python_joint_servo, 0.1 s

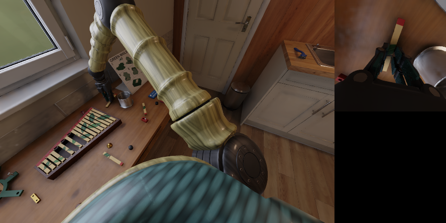R joints 120 7 9 77 -17 -45 68, 889 -233 767, -1 0 -100, -85 -53 1, 19. Torso joints 549. Base. Head -46 49. Camera 105 -56 1394, 46 -47 -76, -72 -70 0
arm.servo_j([2.088, 0.130, 0.154, 1.348, -0.289, -0.779, 1.187])
arm.gripper.move(0.019)
torso.move(0.549)
base.move(0.000, 0.000, 0.000)
head.move(-0.798, 0.859)

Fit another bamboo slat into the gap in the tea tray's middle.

arm.servo_j([2.080, 0.126, 0.150, 1.348, -0.288, -0.767, 1.193])
arm.gripper.move(0.018)
